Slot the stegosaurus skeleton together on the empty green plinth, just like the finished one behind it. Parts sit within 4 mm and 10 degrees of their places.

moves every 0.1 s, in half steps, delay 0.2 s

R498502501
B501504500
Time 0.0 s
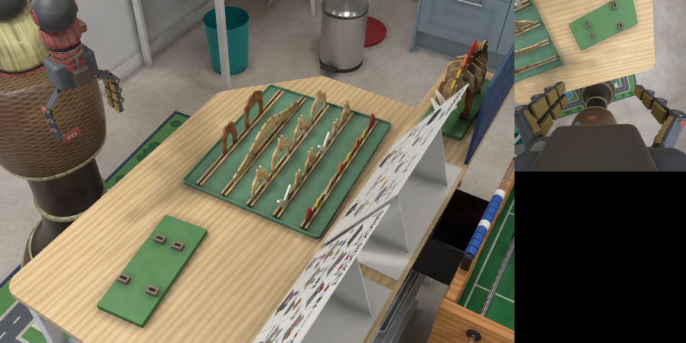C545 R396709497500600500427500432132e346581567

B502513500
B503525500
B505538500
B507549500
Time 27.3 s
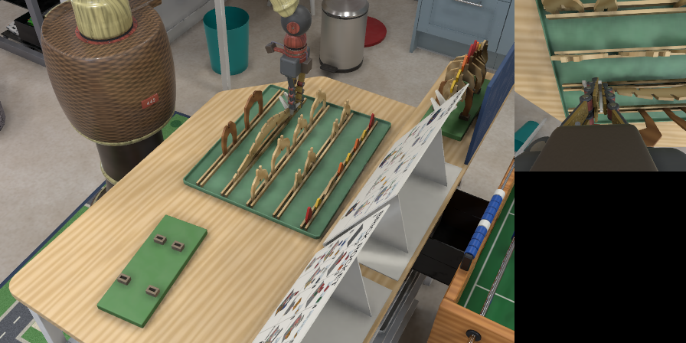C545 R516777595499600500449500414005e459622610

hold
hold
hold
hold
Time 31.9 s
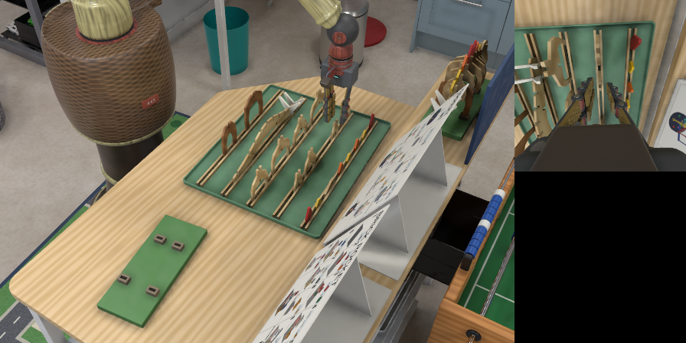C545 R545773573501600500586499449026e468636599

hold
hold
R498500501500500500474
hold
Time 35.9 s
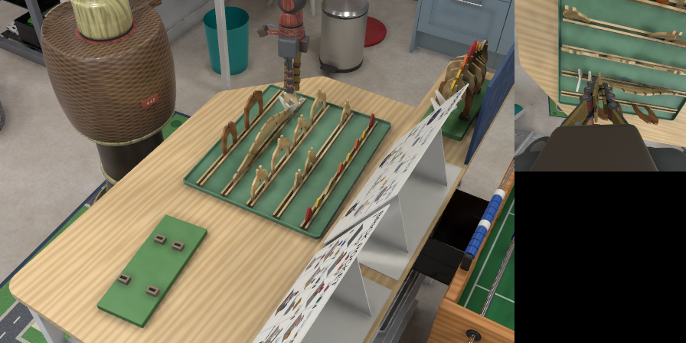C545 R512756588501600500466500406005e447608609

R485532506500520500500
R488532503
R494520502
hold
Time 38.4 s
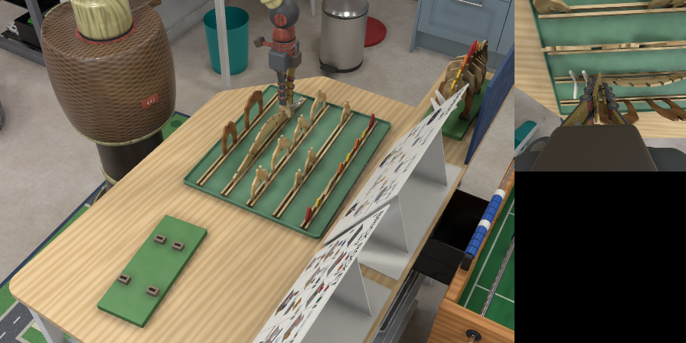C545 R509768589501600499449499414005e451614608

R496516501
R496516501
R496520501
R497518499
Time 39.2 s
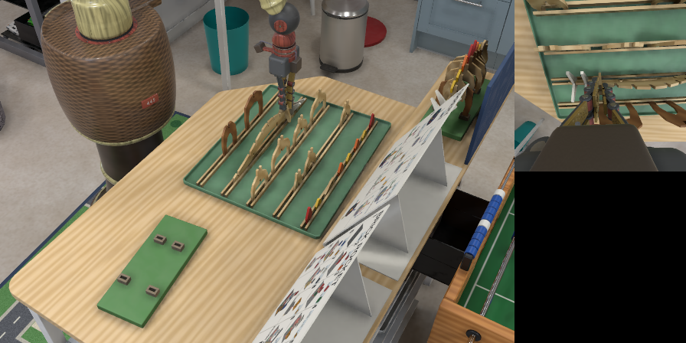C545 R509772589501600499449499414005e453617607

R496504501
R496502501500500500510
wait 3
R497500499
Re512498497
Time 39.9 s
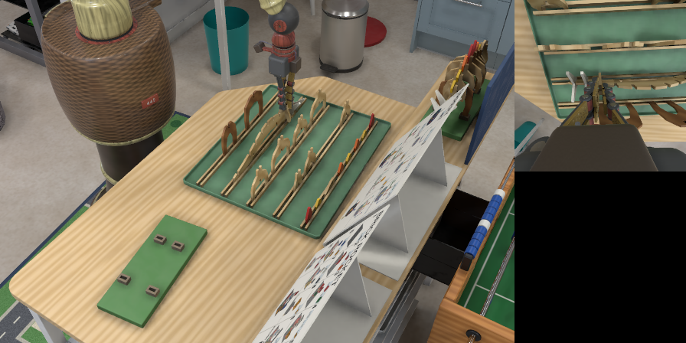C545 R508772589501600499449499414006e453617608

hold
hold
hold
R498482501
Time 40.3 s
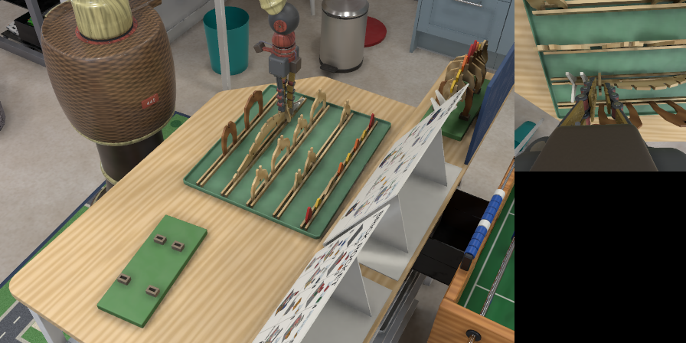C545 R508773589501600499449499414016e453617607

R497464499500502500500
R500448493500508500500
R501444487501516502500
R504450478501526502500
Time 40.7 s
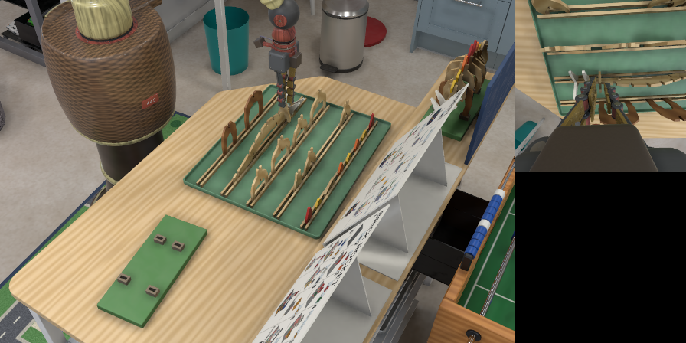C545 R508767589501600499448499415016e451614608

R507464471500534500510
R508476466500536500500
R508482463500536500500
R509484460500536500500
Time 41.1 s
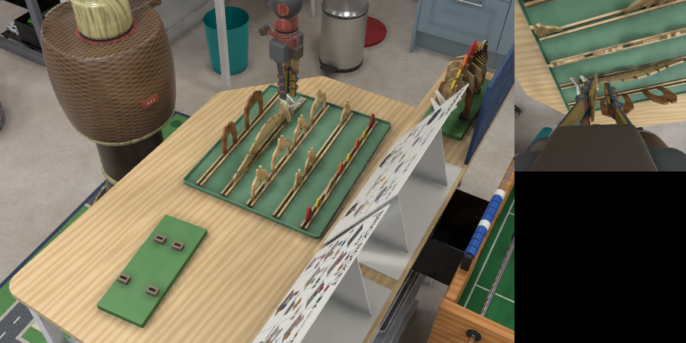C545 R510758584500600499431499427016e447609607

R511486459500536500500
R511490456500536500500
R511496456500536500500
R510496454499536498500
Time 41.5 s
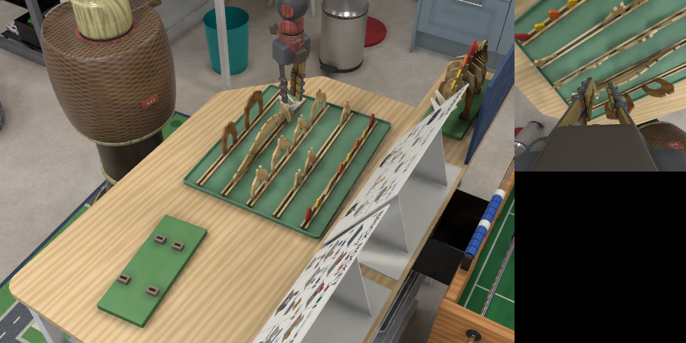C545 R513754575500600500414500448026e447609603

R510498454499536498500
R512500453499536498500
R512502453500536500500
R512504453500536500500
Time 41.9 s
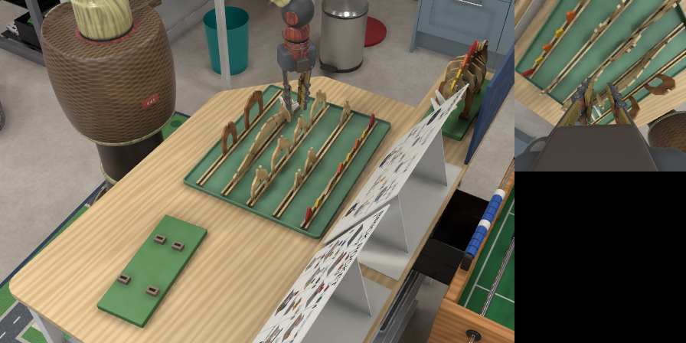C545 R516753565500600500404500473026e448611598

R512506453499536498500
R511508456499536498500
R511508456499536498500
R510510457500536500500
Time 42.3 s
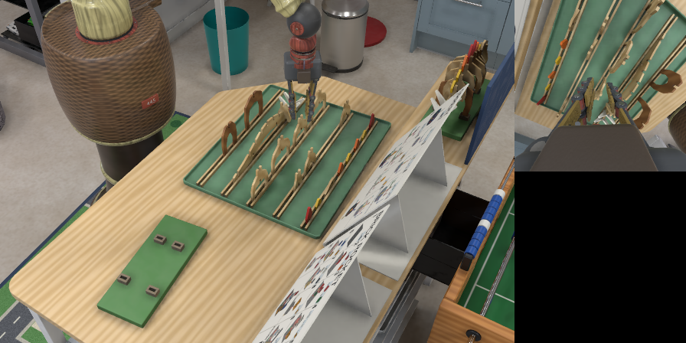C545 R519754555500600500400500500026e450615593

R510512457500536500500
R511516459499536498500
R508518463499536498500
R506518469497534499500
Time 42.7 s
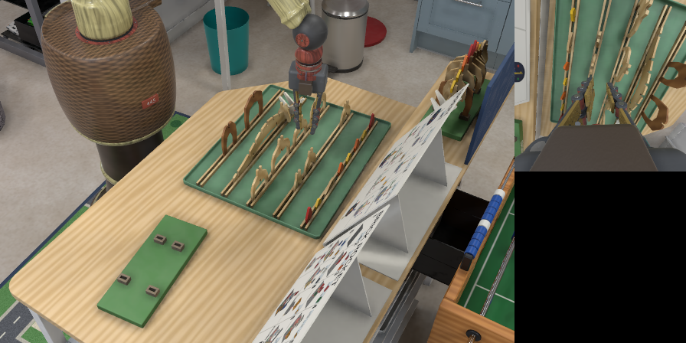C545 R522757546500600500404500527026e452620587

R504518473497530499500
R504522481499520498500
R503522486499510498500
R498516494500504500500
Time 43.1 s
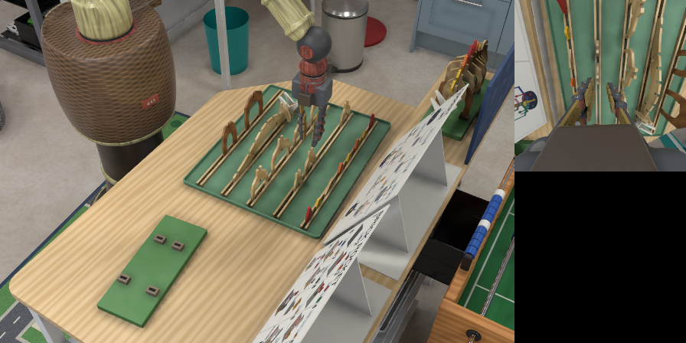C545 R524761539500600500413500549026e454625583

hold
hold
hold
hold
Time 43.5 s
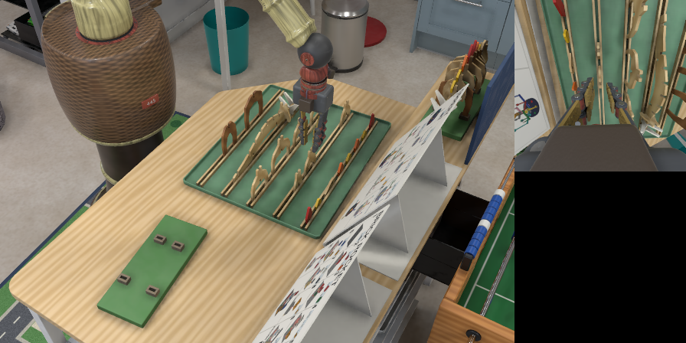C545 R524763538500600500414500552026e455628582

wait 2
R500510500
R501520502
R498530501
R498534501
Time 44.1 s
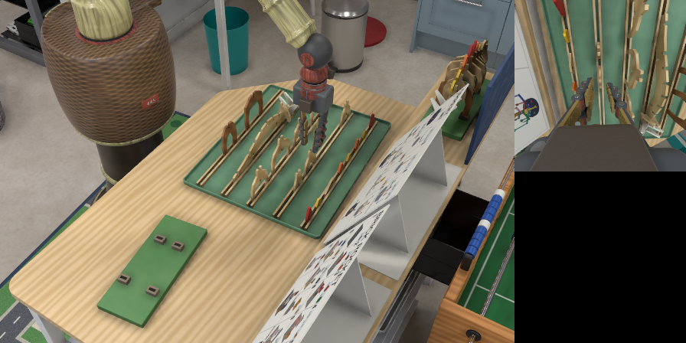C545 R524764538500600500414500551026e455629582

R496530501
R497520499
R497510499
hold
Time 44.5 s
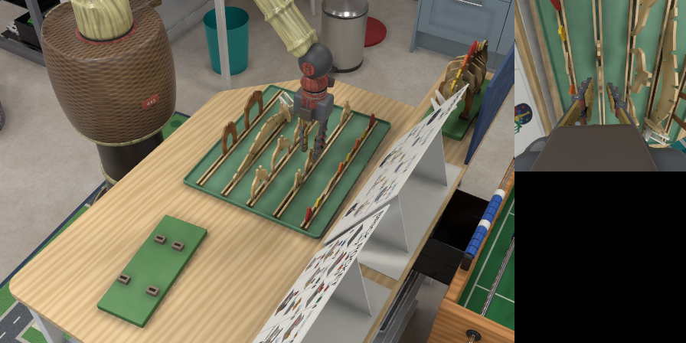C545 R524771538500600500414500551026e457633581

hold
R497500502500500500474
hold
hold
R497500499
